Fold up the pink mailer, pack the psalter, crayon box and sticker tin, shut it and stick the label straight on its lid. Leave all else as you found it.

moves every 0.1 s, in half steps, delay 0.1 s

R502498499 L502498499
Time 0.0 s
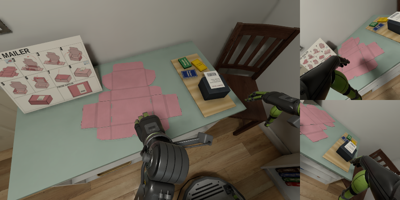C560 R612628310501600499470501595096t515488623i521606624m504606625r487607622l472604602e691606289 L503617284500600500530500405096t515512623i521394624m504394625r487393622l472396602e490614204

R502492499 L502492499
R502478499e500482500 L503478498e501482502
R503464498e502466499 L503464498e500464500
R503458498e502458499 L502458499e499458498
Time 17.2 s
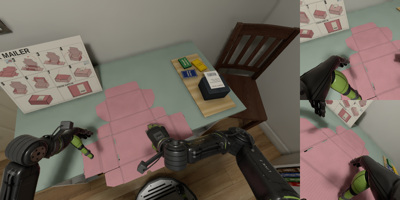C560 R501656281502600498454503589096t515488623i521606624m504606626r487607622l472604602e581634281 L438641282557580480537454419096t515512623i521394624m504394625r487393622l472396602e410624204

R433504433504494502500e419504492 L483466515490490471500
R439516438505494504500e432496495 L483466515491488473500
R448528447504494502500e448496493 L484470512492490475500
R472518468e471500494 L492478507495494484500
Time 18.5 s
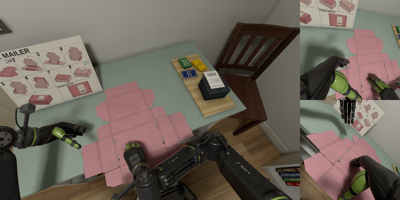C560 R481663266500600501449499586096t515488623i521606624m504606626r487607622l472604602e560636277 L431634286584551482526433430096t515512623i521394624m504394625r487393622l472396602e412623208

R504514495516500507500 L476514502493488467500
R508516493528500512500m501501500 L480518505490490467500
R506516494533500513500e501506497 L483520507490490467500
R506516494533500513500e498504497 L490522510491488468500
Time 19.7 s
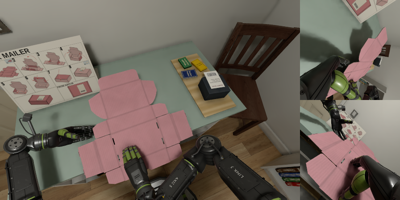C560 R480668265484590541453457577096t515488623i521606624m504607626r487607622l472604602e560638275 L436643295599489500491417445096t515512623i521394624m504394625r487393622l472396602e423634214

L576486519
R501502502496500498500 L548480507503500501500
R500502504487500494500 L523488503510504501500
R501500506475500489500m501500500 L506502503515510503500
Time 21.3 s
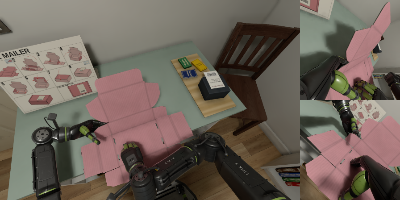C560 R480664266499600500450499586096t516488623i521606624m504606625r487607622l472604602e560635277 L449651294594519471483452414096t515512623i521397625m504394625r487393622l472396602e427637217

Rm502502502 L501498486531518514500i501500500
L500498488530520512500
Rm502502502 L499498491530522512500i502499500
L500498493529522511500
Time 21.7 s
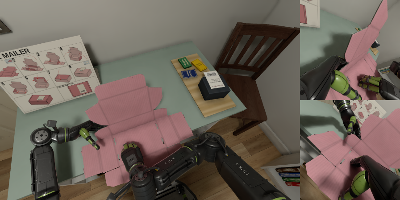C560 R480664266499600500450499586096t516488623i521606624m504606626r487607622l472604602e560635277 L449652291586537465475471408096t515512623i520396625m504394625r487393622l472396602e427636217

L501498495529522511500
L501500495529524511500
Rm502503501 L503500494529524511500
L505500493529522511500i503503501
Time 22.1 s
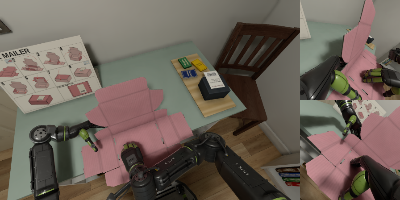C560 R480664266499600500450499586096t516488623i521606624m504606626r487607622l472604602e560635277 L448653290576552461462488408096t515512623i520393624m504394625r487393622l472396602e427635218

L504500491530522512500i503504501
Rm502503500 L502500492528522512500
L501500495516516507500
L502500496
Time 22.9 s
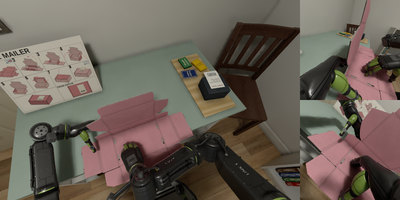C560 R480664266499600500450500586096t516488623i521606624m504607625r487607622l472604602e560635277 L448653289565566463448503415096t515512623i522395625m504394625r487393622l472396602e427634219

L503500498503504501500
L502500496515512505500i502499499
L503502494524518509500
L505502493528522512500
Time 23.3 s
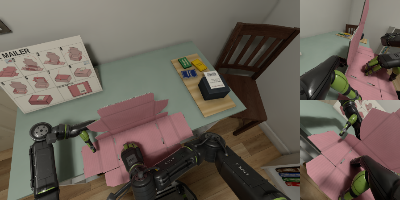C560 R480664266499600500450500586096t516488623i521606624m504606625r487607622l472604602e560635277 L448654289561571465443508418096t515512623i521396625m504394625r487393622l472396602e427635219

L505502493528524512500i502497498
L505502493529524513500i502496498
L506502494529522513500i502495498
L506504494528522512500i502494497e493500492
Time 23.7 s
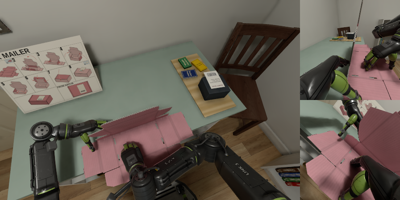C560 R480664266499600500450500586096t516488623i521606624m504607625r487607622l472604602e560635277 L448655288549583472430518431096t515512623i521396625m504394625r487393622l472396602e426635218

L505506493528524512500i502494497
L505506493528524512500i502494497
L508506493528524512500i502494497
L509504495526522513500
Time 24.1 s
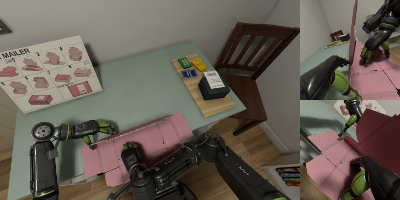C560 R480664266499600500450500586096t516488623i521606624m504607625r487607622l472604602e560635277 L448656288538591484418525448096t515512623i521394624m504394625r487393622l472396602e425635217

L507504496519522512500i503494497
L506504494503520512500
L509502495489518513500
L510502497485518514500e498470529
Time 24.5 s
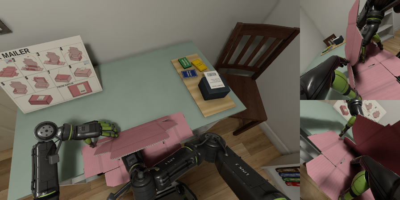C560 R480664266499600500450500586096t516488623i521606624m504607625r487607622l472604602e560635277 L449656287528595488409521463096t515512623i521392623m504394625r487393622l472396602e426633219

L510506497483518515500e495464526
L507508496484516516500e496466525
L506510494484516516500e499470522
L508516493485514518500e499472522
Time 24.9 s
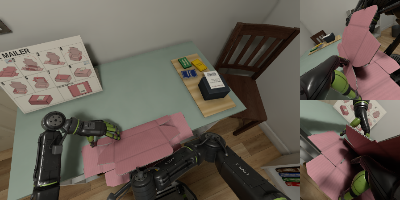C560 R480664266499600500450500586096t516488623i521606624m504607625r487607622l472604602e560635277 L450657287516595474404508473096t515512623i521391623m504394625r487393622l472396602e425626225

L509520492488514519500e500478516
Rm502501501 L508520491492510514500i503498499m500500501
hold
Rm502501502 L506522490
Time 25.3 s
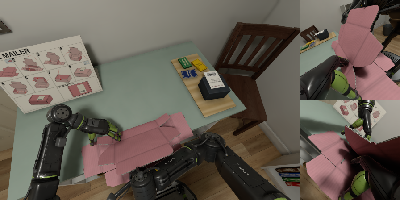C560 R480664266499600500450500586096t516488623i521606624m504607625r487607622l472604602e560635277 L450656287508595469403501478096t515512623i520391623m504394624r487393622l472396602e424622227

L504522491497502506500i504498499
L500516493502494496500i504499499
L495510496508484486500
L494504501509478483500m500500501
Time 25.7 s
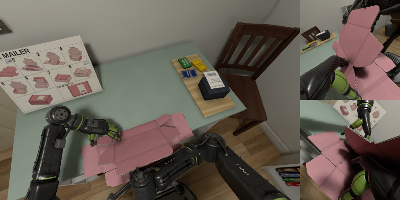C560 R480664266499600500450499586096t516488623i521606624m504607625r487607622l472604602e560635277 L450657287515595472404507473096t515512623i522391623m504394625r487393622l472396602e423625224

L492498507509476483500
L490496510504472484500m500500499
L487496514498466485500i499497498m500500499
L486498515493464488500
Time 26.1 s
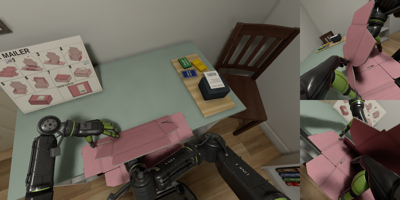C560 R480664266499600500450500586096t516488623i521606624m504607625r487607622l472604602e560635277 L449656289533593482414521454096t515512623i524393624m504394625r487393622l472396602e421629217

L487500514491466492500i499497498
L487502514489466493500i499497498
R504516500 L480492514490470494500i499497498
R504506500 L462464515494482497500
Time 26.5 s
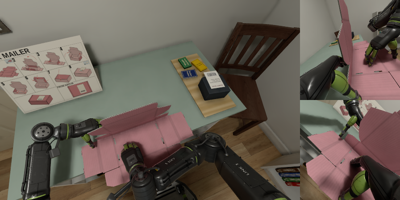C560 R480664266499600500450500586096t516488623i521606624m504607626r487607622l472604602e560635277 L446656291543589485428523434096t515512623i522393624m504394625r487393622l472396602e420630214

R504494500m501500501 L441446509i500497498
R503484501m501500500 L418462490i500499500
R502474499 L404488470i500501500
R502468496m499499499e491480512 L400498463
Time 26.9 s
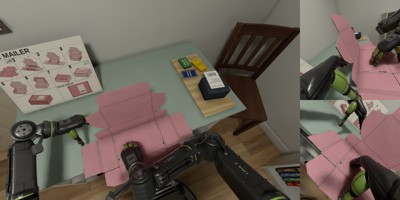C560 R480662266501600497449503586096t516488623i521606624m505607626r487607622l472604602e559634278 L430649292545588485434522428096t515512623i521393624m504394625r487393622l472396602e415623215

R504472495e492476514 L412496468
L453496483
R503494501
R503498501
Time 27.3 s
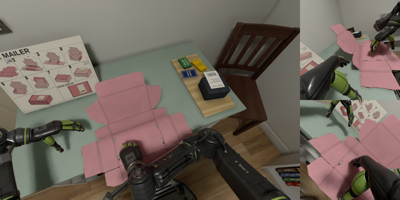C560 R480658265501600496449504586096t516488623i521606624m504606626r487607622l472604602e558631279 L415648287546588486434523428096t515512623i521394624m504394625r487393622l472396602e413618216

hold
hold
L502498496
hold
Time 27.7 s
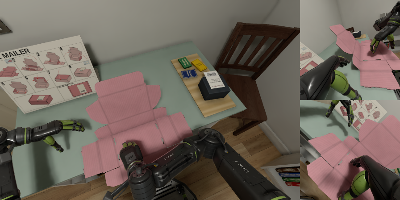C560 R480658265501600496449504586096t516488623i521606624m504606626r487607622l472604602e558631279 L415648287545588486434522428096t515512623i521394624m504394625r487393622l472396602e413618216

R502496499 L503496498
R503488498e500488500 L503486501e499482503
R504472500e500472500 L502472499e499466503
R503456501e500460500 L503456498e499456503
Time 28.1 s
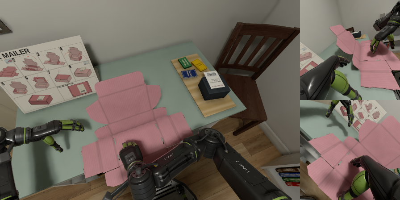C560 R480655265502600496449504586096t516488623i521606624m504606626r487607622l472604602e558628279 L415645287545588486434522428096t515512623i521394624m504394625r487393622l472396602e413615215

R502448499e496454500 L503448498e501454502
R502446499e494452501 L503444498e499452503
R502452499e498456501 L503450498e499454503
R503458498e500460500 L503458498e502458503
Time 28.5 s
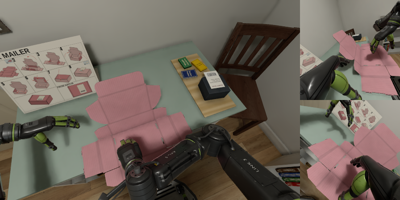C560 R480643266501600496449504586096t516488623i521606624m504606626r487607622l472604602e557618280 L415634287545588486434522428096t515512623i521394624m504394625r487393622l472396602e413605215

R503458498e500460500 L503458498e502458503
R502458499e500458500 L503456498e502458503
R502462499e500460500 L503460498e502458503
R503474498e503466498 L503472498e503464505
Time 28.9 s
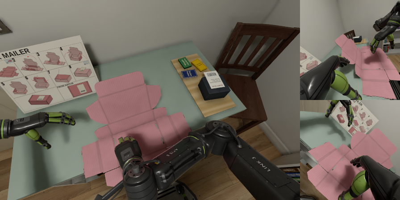C560 R480635266501600496449504586096t516488623i521606624m504606626r487607622l472604602e557609280 L415626287545588486434522428096t515512623i521394624m504394625r487393622l472396602e413596215

R503490498
hold
hold
hold
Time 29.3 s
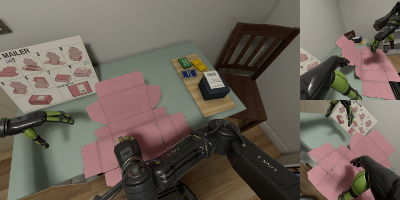C560 R480634266502600496449504586096t516488623i521606624m504606626r487607622l472604602e558607279 L415625287545588486434522428096t515512623i521394624m504394625r487393622l472396602e413594215

hold
hold
hold
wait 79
R504544495504500502500 L507516496487486494500
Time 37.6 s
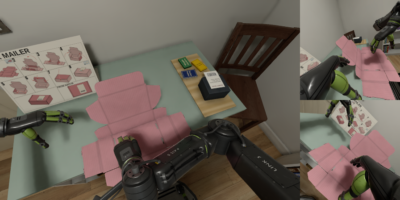C560 R480634265501600496449504586096t516488623i521606624m504606626r487607622l472604602e558607279 L415625287545588486434522428096t515512623i521394624m504394625r487393622l472396602e413594215

R505594493506500503500 L509536492474472487500
R505614493508500502500 L511542491469466483500
R503606494506500503500e522536478 L511540491469466483500
R502590496504500502500e516526484 L514540492468466484500
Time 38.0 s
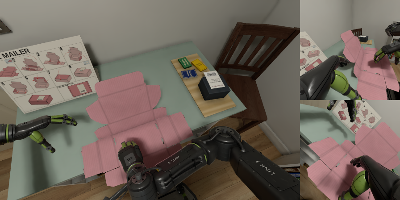C560 R481656264500600501449499586096t516488623i521606624m504606626r487607622l472604602e563616274 L417633285559578480455511411096t515512623i521394624m504394625r487393622l472396602e413600211

R504566500e511518487 L513536495469466486500
R504536500 L514536496470466485500
L514536496469466483500
L513536499469466483500
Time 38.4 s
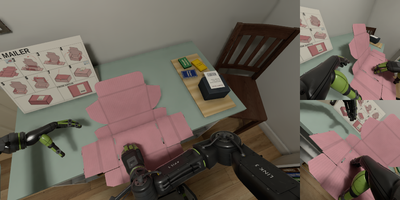C560 R481664264499600502449497586096t516488623i521606624m504607625r487607622l472604602e565618273 L421641284573565480480492402096t515512623i521394624m504394625r487393622l472396602e414605206

Rt499499500 L513534502470466485500
L514536504468466484500
L519534505470468485500
L542528508477474488500
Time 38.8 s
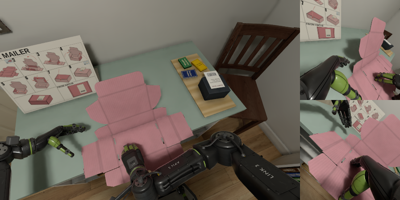C560 R481664264498600503449497586096t515487623i521606624m504606625r487607622l472604602e565618273 L424649285585551486502470404096t515512623i521394624m504394625r487393622l472396602e416610202

L564524514486484492500e509520483
L575514521493500492500
L577504525499514491500
L576498527503520489500
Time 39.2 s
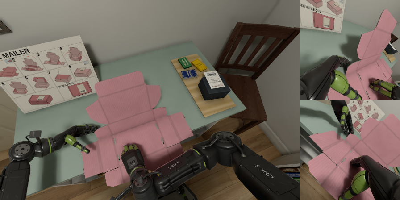C560 R481664264498600503449497586096t515488623i521606624m504606625r487607622l472604602e565618273 L439653289589544485502464407096t515512623i521394624m504394625r487393622l472396602e419614203

L571498526506520490500
Rm500500501 L548496511511518496500
Rt500501500 L523494491516518504500
L506496487522520510500
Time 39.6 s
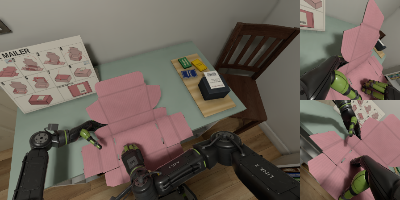C560 R481664264498600503449497586096t515488623i521606624m504606625r487607622l472604602e565618273 L449652292587543475487471405096t515512623i521394624m504394625r487393622l472396602e424615209

L501498490526524513500
L501498495528524512500i500501501
L501500497527524510500
L500500496525524511500i500502501
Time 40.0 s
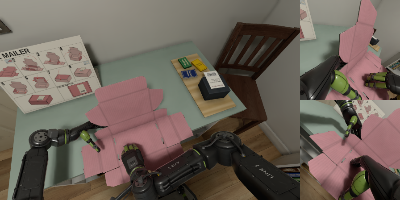C560 R481664264498600503449497586096t515488623i521606624m504606625r487607622l472604602e565618273 L449653290577556470471489405096t515512623i521393624m504394625r487393622l472396602e425614212

Rt501501500 L499500494526524513500
L500500493528524512500i500502501
Rt501502500 L501500495527524510500
Rm501500501 L502500496525524511500i501502501
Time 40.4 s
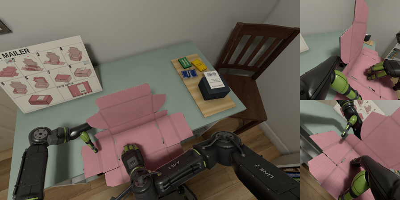C560 R481664264498600503449497586096t516488623i521606624m504606625r487607622l472604602e565618273 L448654289567568470455504411096t515512623i521394624m504394625r487393622l472396602e425613213

Rt500503500 L502500496526524513500
Rt500504501 L501500495526524513500
L503500494526526513500
L504500495525526511500
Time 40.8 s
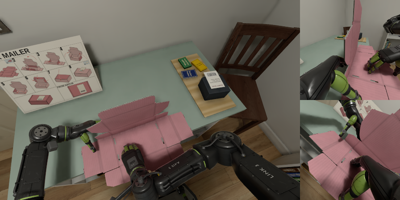C560 R481664264498600503449497586096t516491623i521606624m504606625r487607622l472604602e565618273 L447655289556578472440515421096t515512623i521395624m504394625r487393622l472396602e425613214

L505500497525524511500
L505500497528524512500
L504502495528524512500i501500500
L506502494525524511500
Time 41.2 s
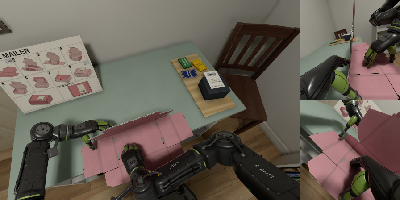C560 R481664264498600503449497586096t516492623i521606624m504606626r487607622l472604602e565618273 L447656288542589481424524440096t515512623i521395625m504394625r487393622l472396602e425613215

L507502496525524511500
L508502498523524512500
L507502496519524512500i501499499e495492503
L507500496507520512500
